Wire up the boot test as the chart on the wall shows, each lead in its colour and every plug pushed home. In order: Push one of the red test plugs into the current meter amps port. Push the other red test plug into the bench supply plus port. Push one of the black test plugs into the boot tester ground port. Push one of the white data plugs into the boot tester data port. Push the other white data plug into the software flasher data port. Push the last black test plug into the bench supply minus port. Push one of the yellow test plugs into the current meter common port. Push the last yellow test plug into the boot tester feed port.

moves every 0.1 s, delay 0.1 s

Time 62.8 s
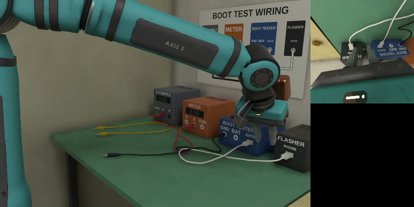C513 R571565432529586541418500558027

R425487523502451500500
R424490522502451500500
R424494522502451501500
R424496521502451501500
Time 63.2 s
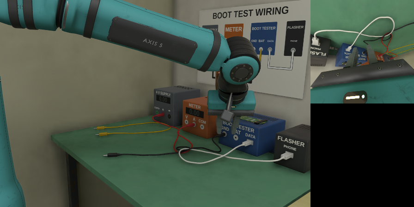C513 R546561440503585552400501505027

R424499519502451502500
R424502518502451502500
R424504517501451503500
R425507517501451503500
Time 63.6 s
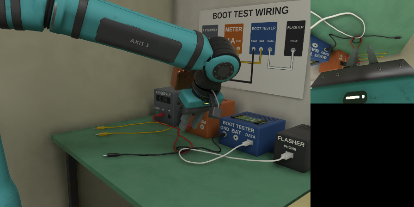C513 R520561447474584547414501449027

R426510516501451503500
R430511514501452503500
R434512512501455502500
R442513509500460502500
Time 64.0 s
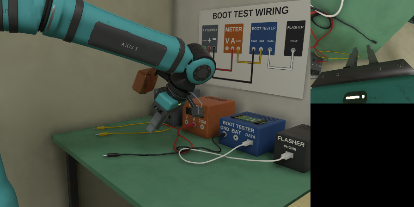C513 R495564453451583525455500411027

R450513507500465502500
R460515505500471502500
R468516502500476502500
R478515500500482501500
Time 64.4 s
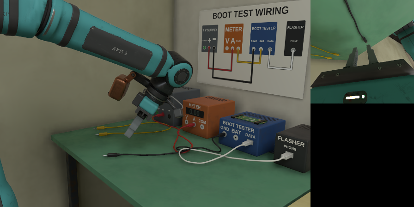C513 R479569455443582503494500400027

R485512498500487501500
R492508498
hold
hold
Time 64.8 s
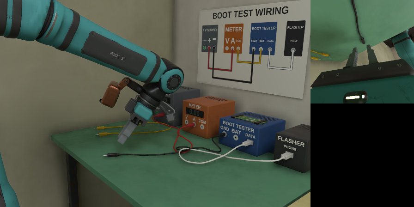C513 R474573455443582495509500400027

hold
R495507498500498499500
R491515496500496498500
R487520495500496498500
R487520496500497499500
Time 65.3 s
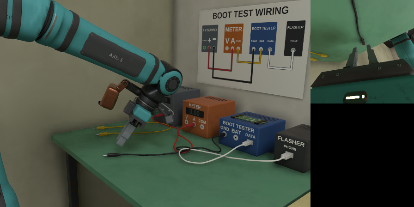C513 R473576455443582494511500401027

R488517497
R490515498
R493509498
hold
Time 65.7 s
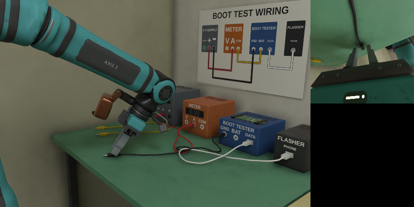C513 R469582454444583492513500401027

hold
hold
R500499500500500499473
hold
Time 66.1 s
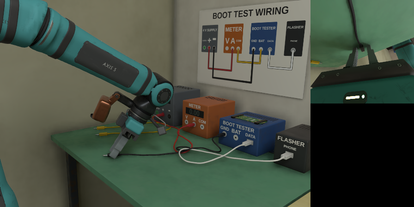C513 R468584454444583492513500401027

hold
R499499499
R499498499500501500500
R499491500500505500500
R499482502500511500500
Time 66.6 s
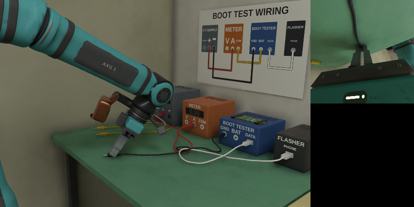C513 R468584454445583492513500401009

R500469506500521500500
R502460513500531500500
R507459525501540500500
R512464537501546500500
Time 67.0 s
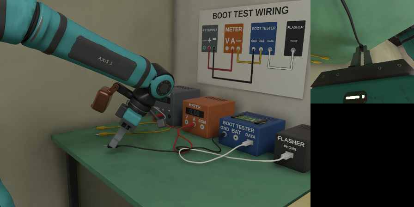C513 R468575456444583504492499400009

R516473547501549501500
R519480553501550501500
R521485556501550500500
R522489557501551499500
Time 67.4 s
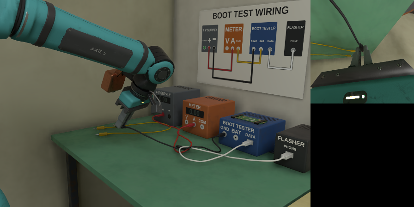C513 R473565470454583532440498420009

R523493557502551499500
R524496556502551499500
R523499553502548499500
R522501550501546499500
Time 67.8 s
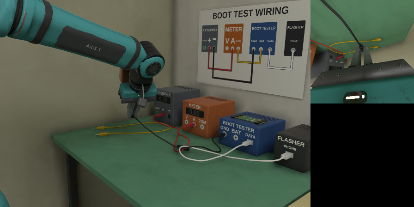C513 R481562490481583552405498468009

R520504546501542498500
R519506541501539498500
R518507538501536498500
R518508535501534499500
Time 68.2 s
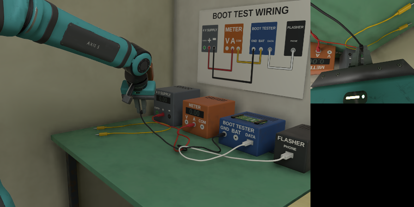C513 R489563506510583555402499519009

R519510534501533499500
R520512532501531499500
R520513529501529499500
R521515524500525499500
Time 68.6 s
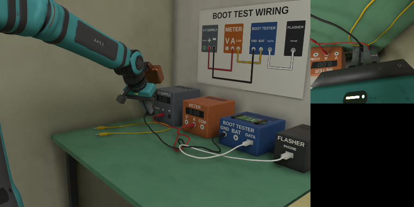C513 R496567517531583547417499556009

R521517520500521499500
R519516515500516499500
R515513511501511500500
R509507505501507500500
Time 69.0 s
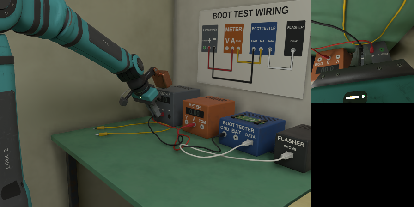C513 R503573525543582537435500576009

hold
R501500499
R500499499
hold
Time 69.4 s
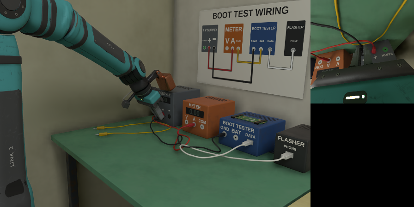C513 R506575527545582535439500580009

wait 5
R500498498
hold
hold
hold
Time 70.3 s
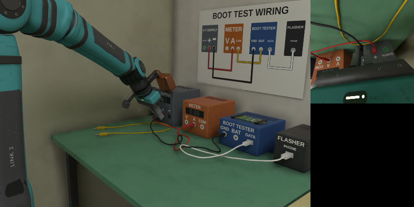C513 R506575527545582535439500579009

hold
R501499500
R504498500500500499500
R506498500
R507498500
R506498501
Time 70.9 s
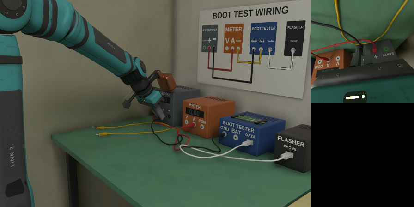C513 R507575527546582535439500579009

R505499502
R504499503
R504499503
R505498503
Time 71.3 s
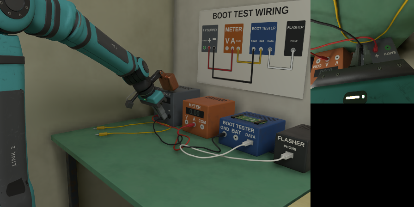C513 R509575528546582535439500579009

R505499503
R505499503
R505499503
R505499504
